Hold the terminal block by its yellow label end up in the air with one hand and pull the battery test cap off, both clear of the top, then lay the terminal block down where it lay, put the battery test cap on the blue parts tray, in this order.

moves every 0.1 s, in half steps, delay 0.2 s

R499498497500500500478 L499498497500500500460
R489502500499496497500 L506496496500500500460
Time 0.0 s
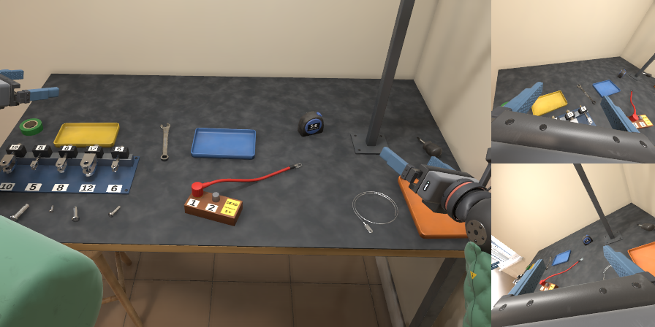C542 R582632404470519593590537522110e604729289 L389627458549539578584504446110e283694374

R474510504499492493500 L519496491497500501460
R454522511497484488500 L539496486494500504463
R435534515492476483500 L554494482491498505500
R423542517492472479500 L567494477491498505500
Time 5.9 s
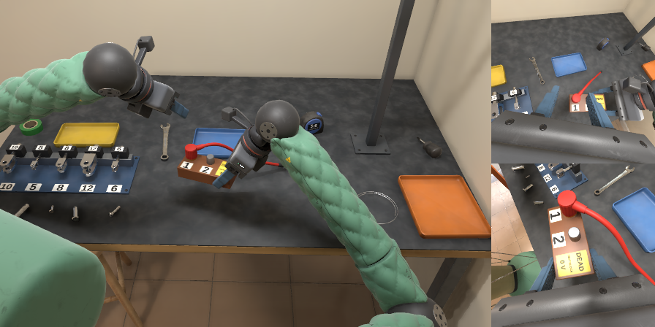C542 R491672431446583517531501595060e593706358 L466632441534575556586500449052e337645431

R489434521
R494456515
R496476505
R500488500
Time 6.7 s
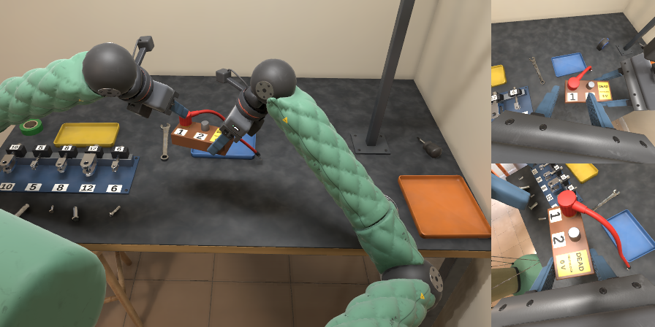C542 R488653439446583517531501595060e590691371 L466632441534575556586500449052e337645431

hold
hold
hold
hold
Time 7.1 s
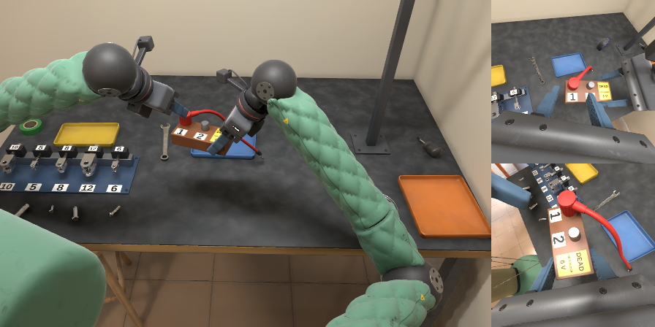C542 R488653439446582518531500595060e590691371 L466632441534575556586500449052e337645431

hold
L506512507500502500494
L512528518499502502500
L519542528499502502500
L521546531
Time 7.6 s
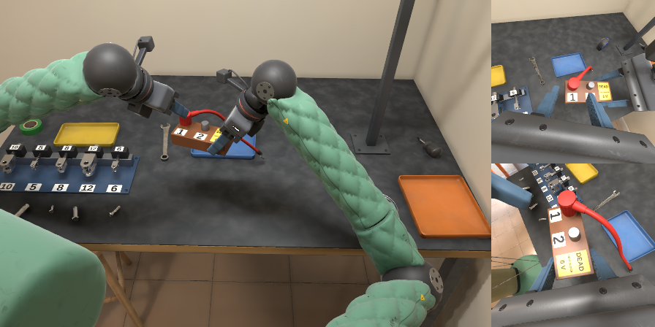C542 R488653439446582518531500595060e590691371 L467633442534575556586500448052e337646431

L517538527500502500500
L510524517
L504512506
L502502501
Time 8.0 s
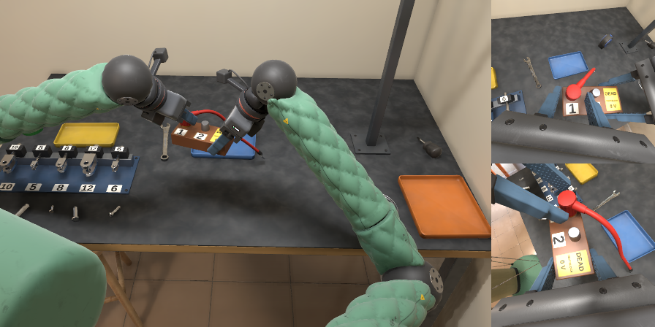C542 R488653439446582517531500595060e590691371 L471643448534576555585500447046e339651431

hold
L499496497502500501460
R498494499 L499498497500500500460
L499496497500500500460
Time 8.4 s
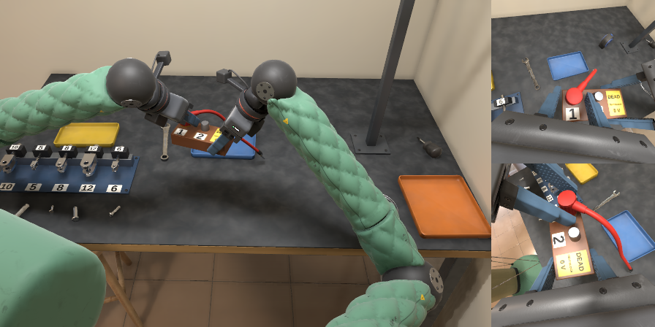C542 R488653439446582518531500595060e590691371 L471645449534576555585500447046e339652431

L499496497500500500472
hold
L499492497
L501486498
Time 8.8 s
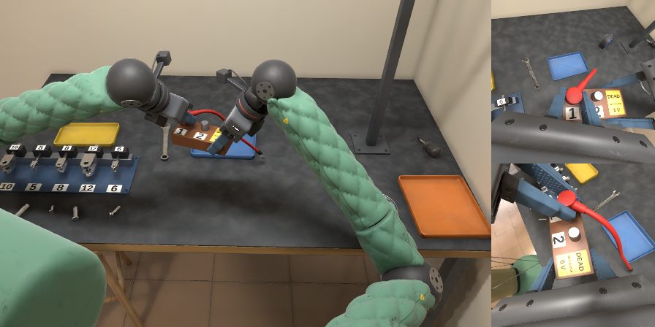C542 R488653439446582517531500595060e590691371 L471644449534576556585501447027e339652431

L501478498
L499472497
L499464497
L499458497
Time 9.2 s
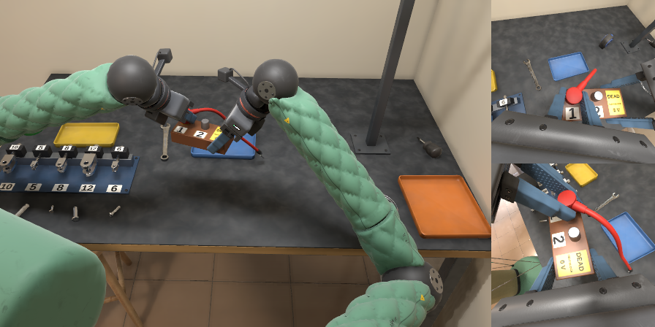C542 R488652439444581518531500595060e590692371 L471643449533576556585502447027e340651431

L497448497
L497452497
R499494497 L499462497
L499470497
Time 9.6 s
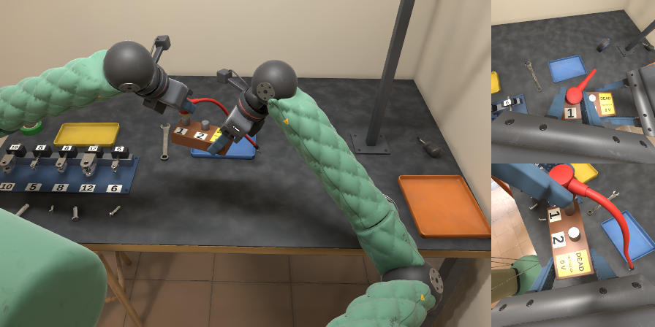C542 R488653439446582518531500595060e590692371 L472636449534576555585501447027e341647432

L499480497
hold
hold
hold
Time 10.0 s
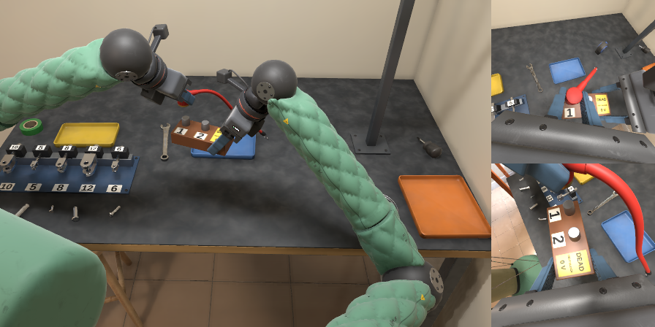C542 R488653439446582518531500595060e590691371 L471630449534576555585501447027e342644432

hold
hold
hold
hold
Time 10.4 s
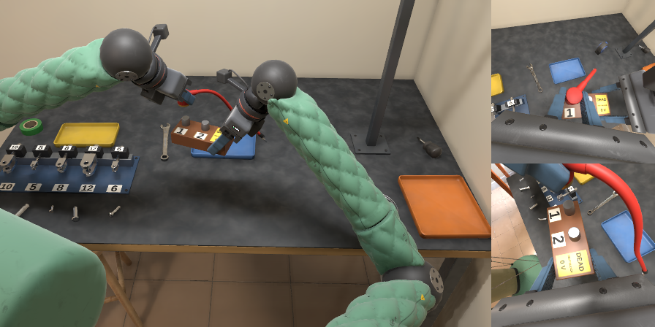C542 R488653439446582518531500595060e591691371 L471631449534576555585501447027e342644432

hold
hold
hold
hold
Le486486496
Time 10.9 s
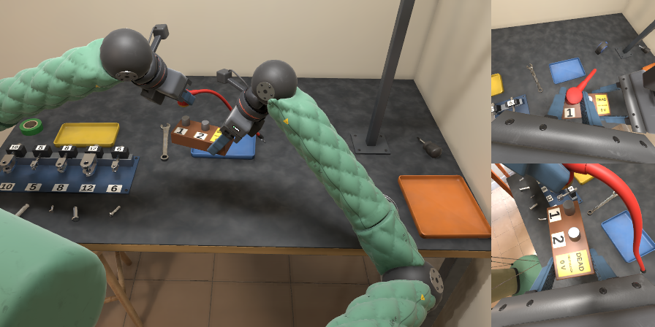C542 R488653439446582518531500595060e591691371 L471631449534576555585501447027e342644432

Le479462493
Re498506499 Le474452491
Le476452490
Le474452489
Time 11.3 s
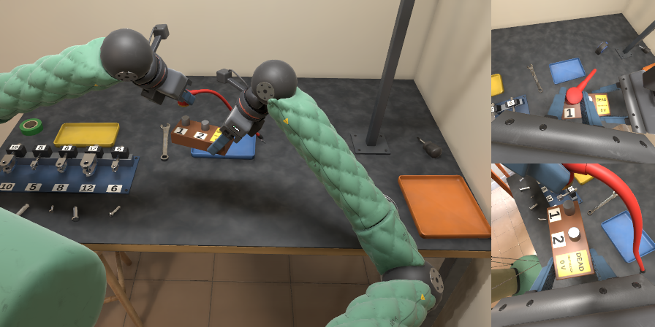C542 R488653439446582518531500595060e591691370 L471631449533576556585501447027e340639432

Le477452488
Le478446486
Le484450487
Le489468491
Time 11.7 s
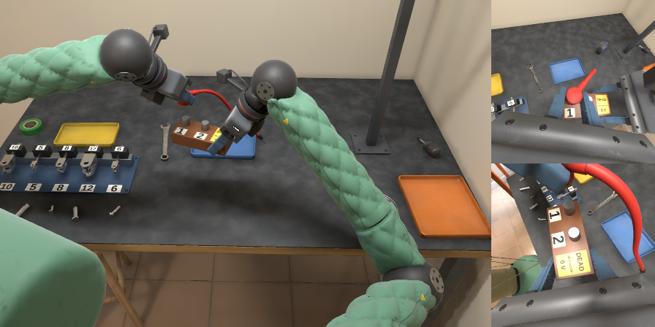C542 R488653439446582518531500595060e591691370 L471631449534576556585501447027e335627429

hold
hold
hold
hold
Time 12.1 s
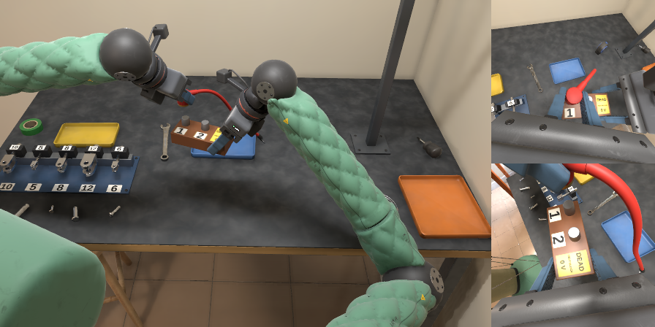C542 R488653439446582518531500595060e591691370 L471630449534576555585501447027e332619427

hold
R502510490 L507496514
R505530483 L515496537501502498500
R509556474500500500500 L526498561501510498500
R512574466e516550448 L533496580501518498500e520522513
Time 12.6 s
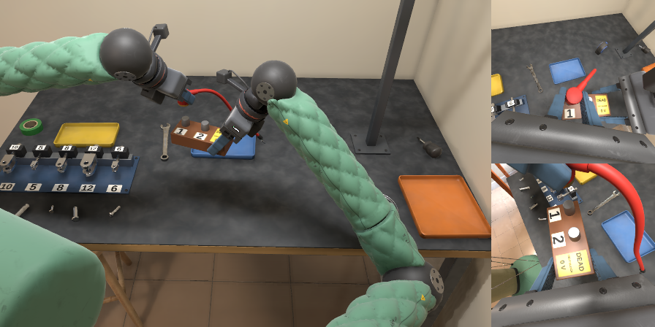C542 R488654438446582518531500595060e591692370 L472630451534576555585501447027e332619427

R515586461501500498500e521556435 L539496591503522499500e526522516
R516590459499500497500e523552432 L541500592503524499500e532528516
R515590461e522548429 L539520587502524496500e532540516
R513590464e518548427 L533544580502524496500e526550516
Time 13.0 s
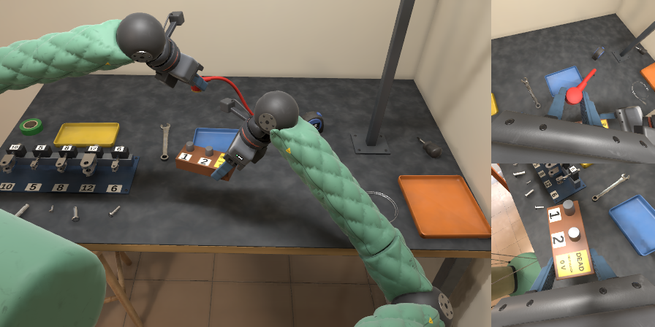C542 R491670432447583518531500595060e595701359 L479631467540576551579501438027e336622429

R507578475500500500500 L526570561502524496500
R502564486 L520586545501524498500
R498542495 L513598530501524498500
R499526497 L509604519501524498500
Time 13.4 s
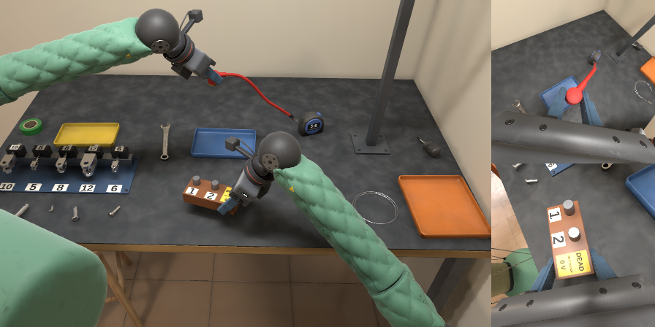C542 R494689425448584517531500595060e600710344 L486640483549576543566500425027e341630432

R499510497 L507602514501522498500
R498502499500500500524 L507602514501520498500e507564499
R498498499 L507596514e507554499
L505590513
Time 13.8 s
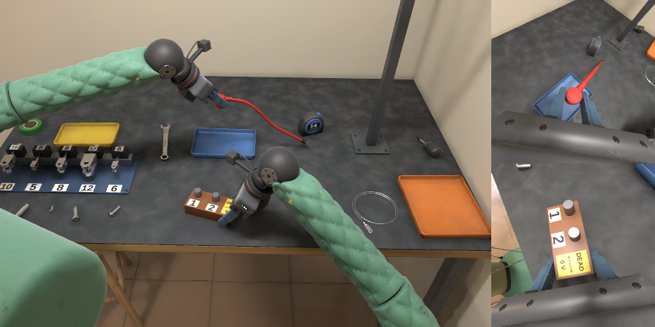C542 R494697425448584517531500595060e601713340 L489662489556576534553500415027e341644432

L502572510
L502544505
L499518502
hold
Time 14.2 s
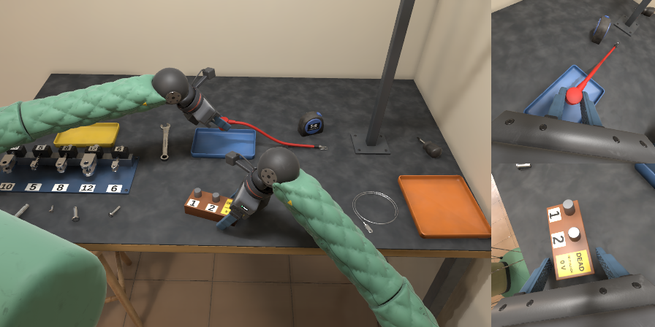C542 R494697425448584517531500595084e601713340 L491681492558575532549500413027e341653431

hold
R506484496 L498512499
R516468494 L498528499500502500500
R526448490 L499540497
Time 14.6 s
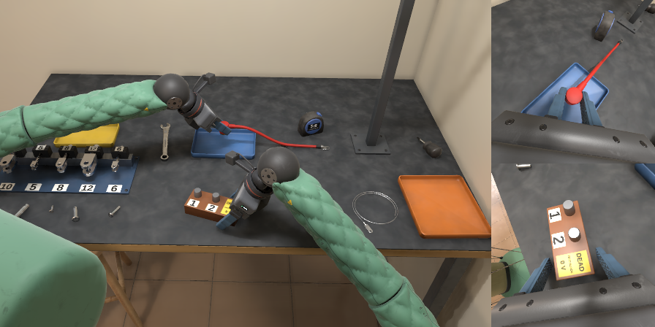C542 R494697425448584517531500595084e601713340 L491684492558575532549500413027e341655431

R532434487 L499540497
R534420486 L497534497
R532416487 L496522498
R529416489e509466519 L498508499
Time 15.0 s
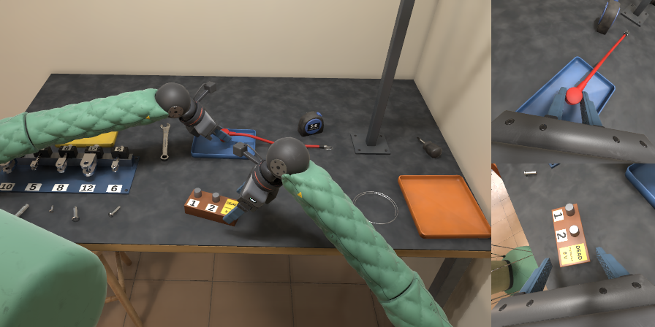C542 R499687423448584517531500595084e604708340 L491692492558575532548500412027e341659431

R524422491e504470521 L499502497500500500519
R517442492
R511460496 L497496497
R505478498 L488482493
